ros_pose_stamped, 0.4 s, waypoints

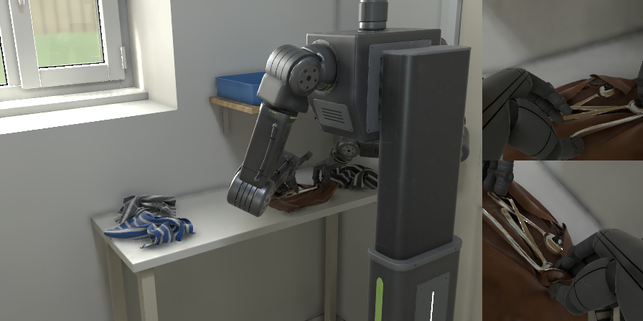R 429 -180 831, 7 2 -100, 99 8 7, 0, tips 14 36 102, 19 49 105, 5 48 104, -9 36 47, -18 35 43. L 437 -63 849, 7 -55 -84, -100 0 -9, 26, tips 13 -20 104, 18 -58 105, 3 -59 105, -11 -59 102, -23 -61 92. Base. Camera -828 902 1420, 82 -50 -29, -53 -85 -3
right_pose: {position: {x: 0.4295, y: -0.1795, z: 0.8312}, orientation: {x: 0.679, y: 0.733, z: 0.030, w: 0.021}}
right_gripper: {position: 0.0000}
right_thumb: {thumb_x: 0.0139, thumb_y: 0.0361, thumb_z: 0.1018}
right_index: {index_x: 0.0194, index_y: 0.0493, index_z: 0.1049}
right_middle: {middle_x: 0.0048, middle_y: 0.0481, middle_z: 0.1045}
right_ring: {ring_x: -0.0086, ring_y: 0.0361, ring_z: 0.0472}
right_little: {little_x: -0.0184, little_y: 0.0353, little_z: 0.0429}
left_pose: {position: {x: 0.4372, y: -0.0631, z: 0.8493}, orientation: {x: 0.669, y: -0.686, z: 0.230, w: 0.172}}
left_gripper: {position: 0.0257}
left_thumb: {thumb_x: 0.0128, thumb_y: -0.0201, thumb_z: 0.1042}
left_index: {index_x: 0.0176, index_y: -0.0581, index_z: 0.1052}
left_middle: {middle_x: 0.0031, middle_y: -0.0588, middle_z: 0.1049}
left_ring: {ring_x: -0.0107, ring_y: -0.0591, ring_z: 0.1021}
left_little: {little_x: -0.0230, little_y: -0.0609, little_z: 0.0921}
base: {forward: 0.0000, left: 0.0000, turn_left: 0.000}

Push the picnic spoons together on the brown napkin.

right_pose: {position: {x: 0.4301, y: -0.1791, z: 0.8315}, orientation: {x: 0.679, y: 0.733, z: 0.030, w: 0.021}}
right_thumb: {thumb_x: 0.0142, thumb_y: 0.0460, thumb_z: 0.0977}
right_index: {index_x: 0.0182, index_y: 0.0413, index_z: 0.1019}
right_middle: {middle_x: 0.0046, middle_y: 0.0411, middle_z: 0.1011}
right_ring: {ring_x: -0.0090, ring_y: 0.0356, ring_z: 0.0468}
right_little: {little_x: -0.0181, little_y: 0.0353, little_z: 0.0430}
left_pose: {position: {x: 0.4380, y: -0.0769, z: 0.8330}, orientation: {x: 0.669, y: -0.685, z: 0.231, w: 0.173}}
left_thumb: {thumb_x: 0.0129, thumb_y: -0.0198, thumb_z: 0.1043}
left_index: {index_x: 0.0176, index_y: -0.0586, index_z: 0.1052}
left_middle: {middle_x: 0.0031, middle_y: -0.0591, middle_z: 0.1050}
left_ring: {ring_x: -0.0107, ring_y: -0.0595, ring_z: 0.1021}
left_little: {little_x: -0.0229, little_y: -0.0613, little_z: 0.0921}
base: {forward: 0.0000, left: 0.0001, turn_left: 0.000}
